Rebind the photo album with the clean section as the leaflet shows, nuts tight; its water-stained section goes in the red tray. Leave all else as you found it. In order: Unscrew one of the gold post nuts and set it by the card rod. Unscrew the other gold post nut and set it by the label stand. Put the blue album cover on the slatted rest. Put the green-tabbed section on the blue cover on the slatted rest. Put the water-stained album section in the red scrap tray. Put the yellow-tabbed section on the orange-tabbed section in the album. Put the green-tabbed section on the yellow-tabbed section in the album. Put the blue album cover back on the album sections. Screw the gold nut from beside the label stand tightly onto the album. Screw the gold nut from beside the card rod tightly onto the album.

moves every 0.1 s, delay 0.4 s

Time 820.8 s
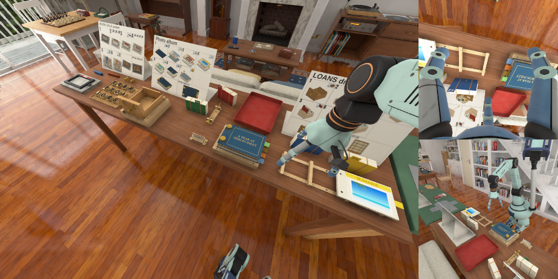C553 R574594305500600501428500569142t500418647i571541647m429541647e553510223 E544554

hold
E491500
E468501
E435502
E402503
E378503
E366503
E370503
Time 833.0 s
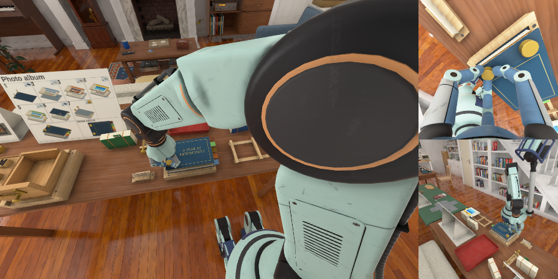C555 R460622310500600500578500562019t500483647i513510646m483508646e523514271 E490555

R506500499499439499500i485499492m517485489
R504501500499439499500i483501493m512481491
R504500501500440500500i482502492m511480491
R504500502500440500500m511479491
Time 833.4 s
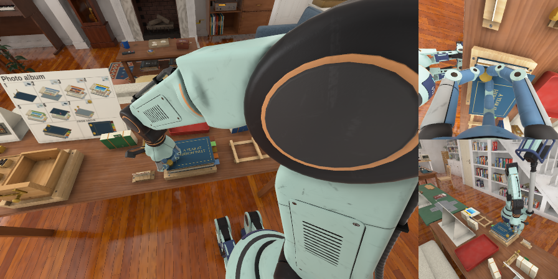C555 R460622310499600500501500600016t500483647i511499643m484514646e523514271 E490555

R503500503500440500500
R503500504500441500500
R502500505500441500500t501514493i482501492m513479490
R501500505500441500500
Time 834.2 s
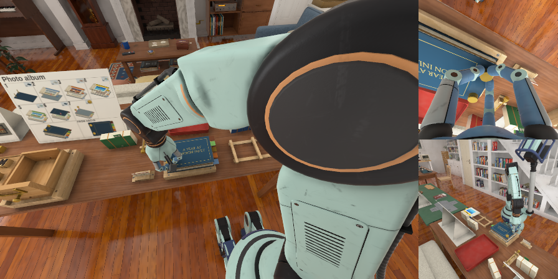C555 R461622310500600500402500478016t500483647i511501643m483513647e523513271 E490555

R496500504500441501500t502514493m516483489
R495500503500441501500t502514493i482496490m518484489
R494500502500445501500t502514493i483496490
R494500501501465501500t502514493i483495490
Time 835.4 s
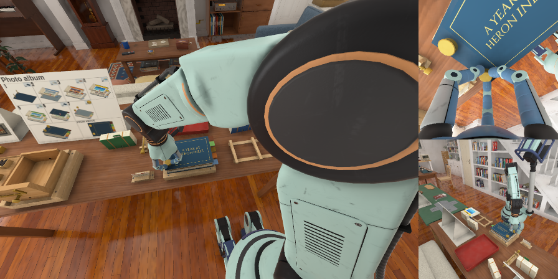C555 R461622311500600500540500408017t500483647i509504643m480509647e523514271 E490555

Rt500497500i502502500m497501500
R496501498500501500500t500496499i502503500m494502500
Rt500495499i505506501m496502499
Rt500495499i506508502m500501499
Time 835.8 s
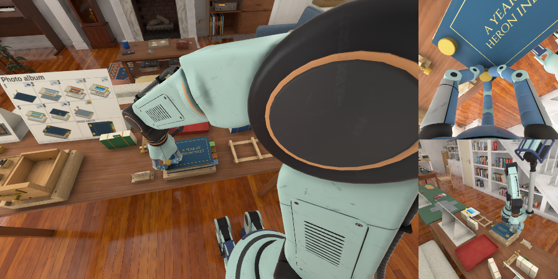C555 R461622311500600500540500408018t500482647i511504643m480511647e523514271 E490555

Rt500497500i506508502m503500499
R500500500500504500500t500499500i504504502m503500500
R500500500500525500500t500501500i501500501
R500500500500547500500
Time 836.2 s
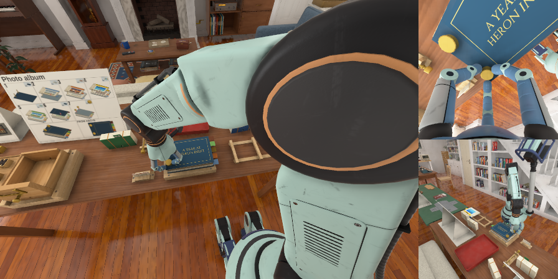C555 R461622310500600500540500408030t500477646i517508645m476512647e523514271 E490555

R500500501501557500500
R500500501501560500500
R500500500500560500500
R500500500500560500500
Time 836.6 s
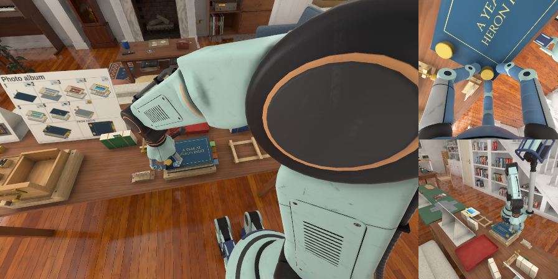C555 R461622310500600500515500401033t500475646i521513647m479512647e523514271 E490555

R500500500500559499500
R500500499500559499500
R500500500500559500500
R500500500501560500500
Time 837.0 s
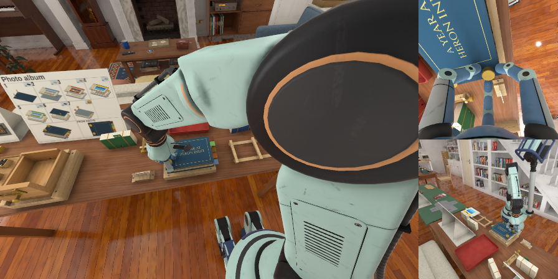C555 R461622310500600500433500426032t500476646i520512647m479512647e523514271 E490555

R500500500501559500500
R500500500500560500500
R500500500500559500500
R500500500500560500500
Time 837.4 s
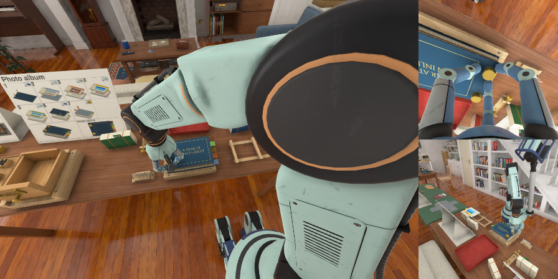C555 R461622310500600500400500506032t500476646i520512647m479512647e523514271 E490555

R500500500500560500500
R500500500501559500500
R500500500501559500500
R500500500500559500500
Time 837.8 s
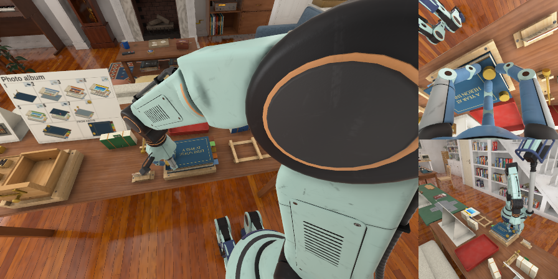C555 R461622310500600500442500582032t500476646i520512647m479512647e523514271 E490555

R500500500500560500500
R500500500500560500500
R500500500500558500500
R500500500500559499500
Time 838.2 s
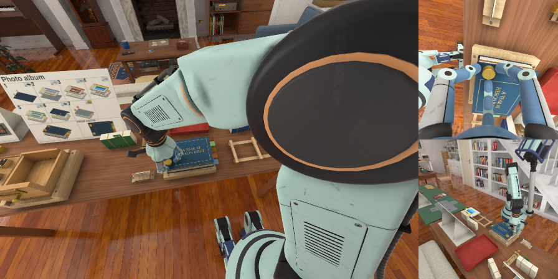C555 R461622310500600500526500597032t500476646i520512647m479512647e523514271 E490555

R500500500501560499500
R500500500501556500500t500504500i496498500m505497500
R500500500500534500500
R500500500500512500500t500504500i496498500m505497500
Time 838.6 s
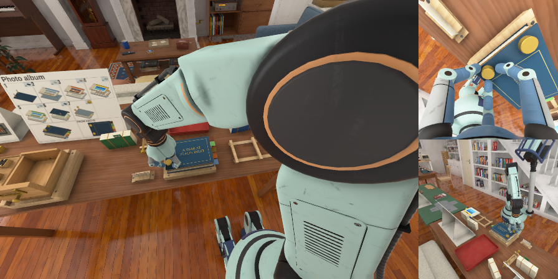C555 R461622310500600500592500540032t500476646i520512647m479512647e523514271 E490555

Rt500504500i496497500m505497500
Rt500499500i496497500m505497500
Ri496497500m501500499
Rt500504499i496498498m505497498
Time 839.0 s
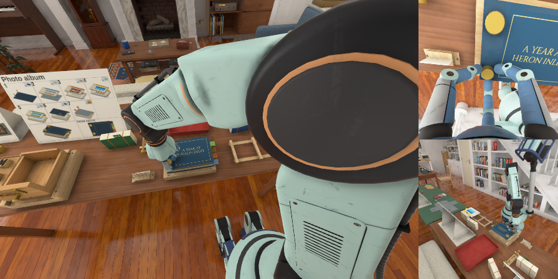C555 R461622310500600500597500476025t500479646i518510647m483510647e523514271 E490555

Rt500509497i491495495m510495494
Rt500512495i487493492m515492492
Rt500511495i487492492m515491491
R500499500500496500500m514492492
R500499500500475500500
R500499500500453500500
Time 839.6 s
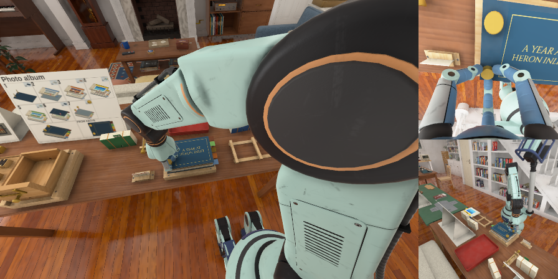C555 R461622310500600500597500476020t500480647i515509647m485509647e523514271 E490555

R500499500500443500500
R500499500499440500500
R500499499499441500500
R500499499499442501500
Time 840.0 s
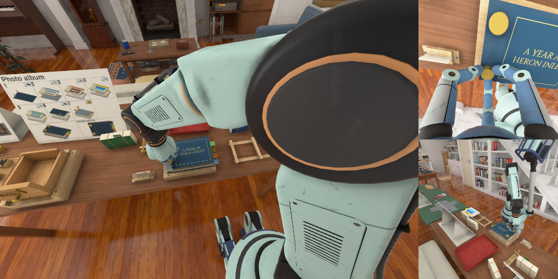C555 R461622310500600500600500492019t500481646i514508646m485508646e523514271 E490555

R500499499500441501500
R500499500500441500500
R500498500500439500500
R500499500499441500500
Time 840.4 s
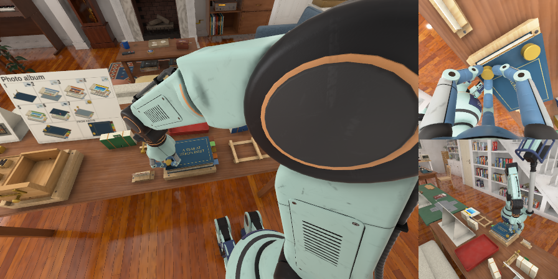C555 R461622310500600500570500571019t500481646i514508646m486508646e523514271 E490555

R501499500499440500500
R501499500500441500500
R501498500500440500500
R500498500499441500500
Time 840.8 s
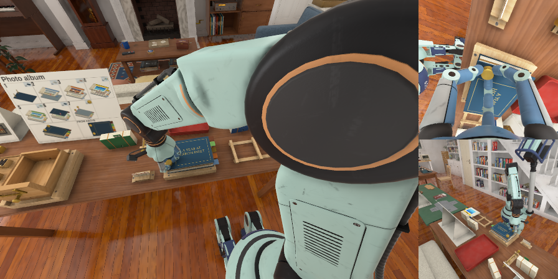C555 R461622310500600500490500599019t500481646i514508646m485508646e523514271 E490555

R500499500499440500500
R500499500500442500500
R501499500500440500500
R501499501500440500500
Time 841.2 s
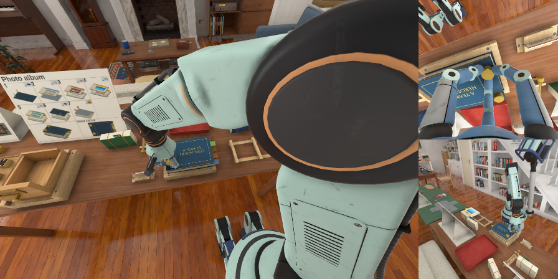C555 R461622310500600500416500554019t500481646i514508646m486509646e523514271 E490555

R501499501499441500500
R500499501499440500500
R500499500500440500500
R501499500500441501500
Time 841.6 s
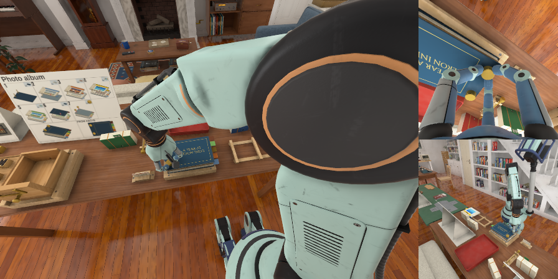C555 R460622310500600500405500468019t500481646i514509646m486509646e523514271 E490555

R501498500500442501500i488492494m514493493
R500498501500445500500
R500499500500464500500
R500499500
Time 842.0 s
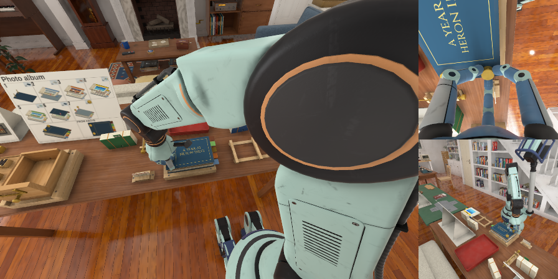C555 R460622310500600500466500406019t500482646i514509646m486509646e523514271 E490555

hold
R500499500500500500500
hold
Rt500508497i490494495m510494495
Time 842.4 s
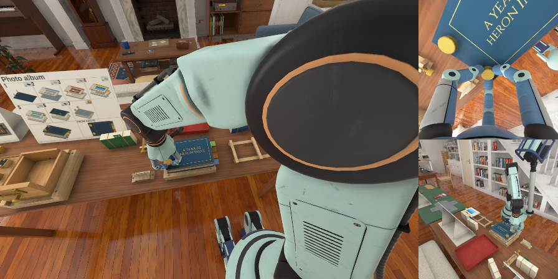C555 R461622310500600500538500408019t500482646i515509646m486509646e523514271 E490555

Rt500503499i497498499m504498499
Rt500499500i501501500m499501500
Rt500497500i503502500m497502500
Rt500496500i504502500m496502500
hold
Ri503502500m497502500
Rm497501500
R500500500500504500500
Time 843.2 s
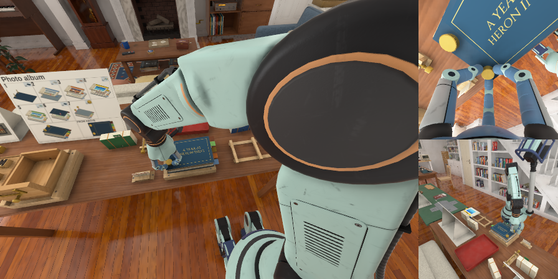C555 R461622310500600500539500408023t500480646i516510647m484511647e523514271 E490555

R500500500500525500500t500499500
R500500500500547500500
R500500500500558500500m500499500
R500500500500560499500
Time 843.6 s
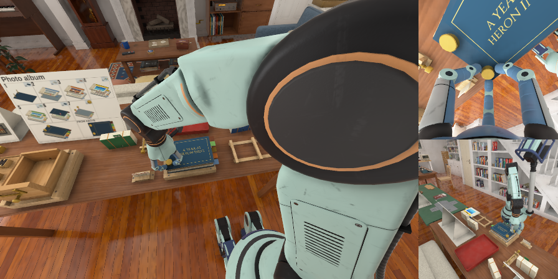C555 R461622310500600500539500408030t500477646i520512647m481512647e523514271 E490555

R500500500500559499500
R500500500501559500500
R500500500501560500500
R500500500500560500500
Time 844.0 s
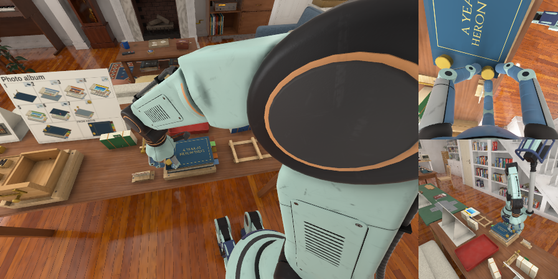C555 R461622310500600500482500402032t500476646i520512647m479512647e523514271 E490555

R500500500500559500500
R500500501500559500500
R500500500500560500500
R500500500500559500500
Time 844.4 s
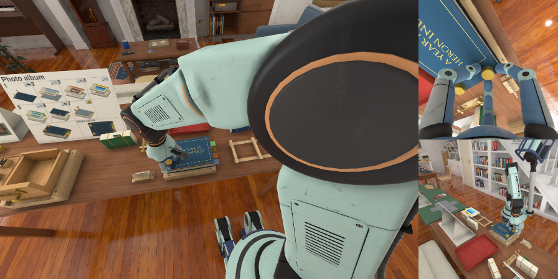C555 R461622310500600500412500452032t500476646i520512647m479512647e523513271 E490555

R500500500500558500500
R500500500500558500500
R500500500500559499500
R500500500500559499500
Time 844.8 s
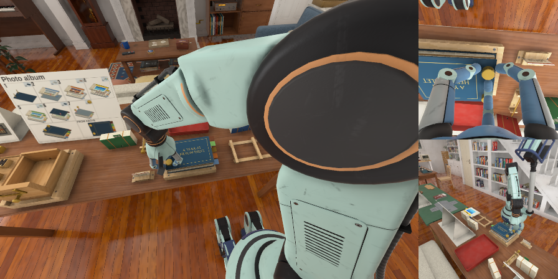C555 R461622310500600500408500539032t500476646i520512647m479512647e523514271 E490555

R500500500501559500500
R500500500501560500500
R500500500501559500500
R500500500500559500500
